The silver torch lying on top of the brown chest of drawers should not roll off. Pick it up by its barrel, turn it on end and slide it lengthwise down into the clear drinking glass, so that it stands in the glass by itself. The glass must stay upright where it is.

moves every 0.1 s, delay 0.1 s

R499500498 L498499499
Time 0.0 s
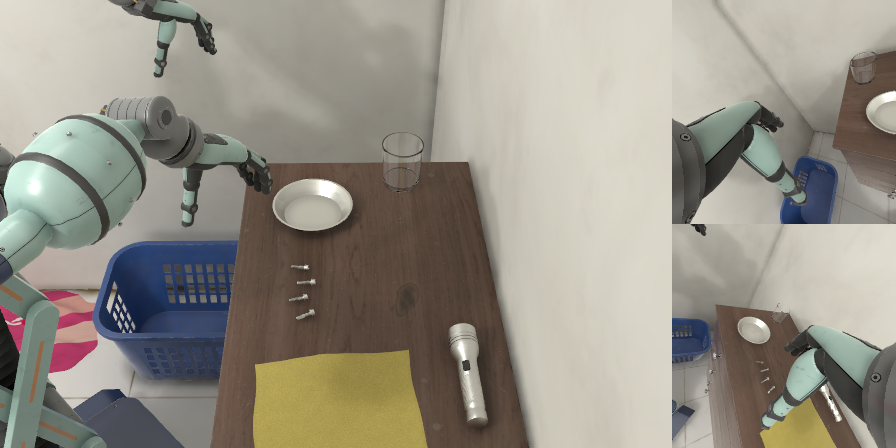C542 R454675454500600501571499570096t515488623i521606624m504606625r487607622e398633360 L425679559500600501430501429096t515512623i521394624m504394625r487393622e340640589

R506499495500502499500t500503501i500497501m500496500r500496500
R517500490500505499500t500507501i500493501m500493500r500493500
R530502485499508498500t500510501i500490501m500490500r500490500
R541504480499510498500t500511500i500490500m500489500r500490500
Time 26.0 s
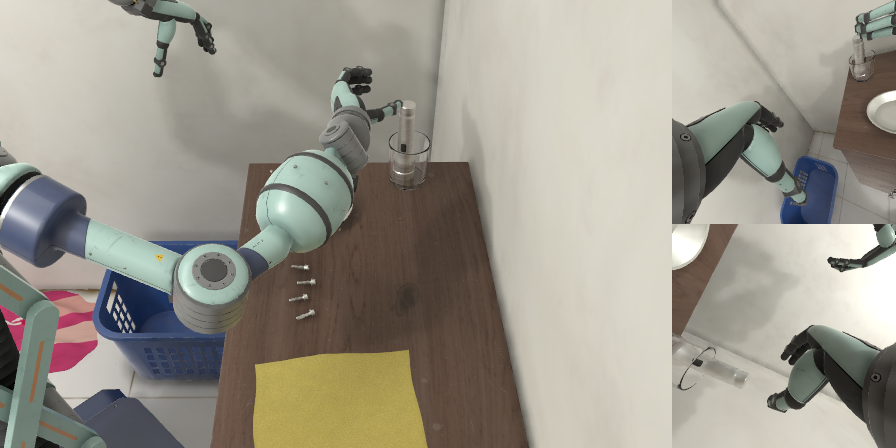C542 R514684533572515568432495573060t515509624i521584625m504585625r487585622e451680412 L425679559500600501430501429096t515512623i521394624m504394625r487393622e340640589

hold
hold
hold
hold
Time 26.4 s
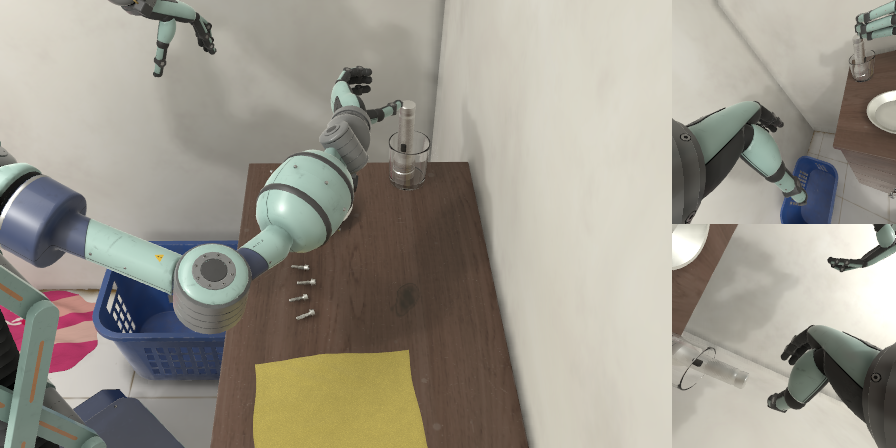C542 R514684533572515568432495573060t515509624i521584625m504585625r487585622e451680412 L425679559500600501430501429096t515512623i521394624m504394625r487393622e340640589

done
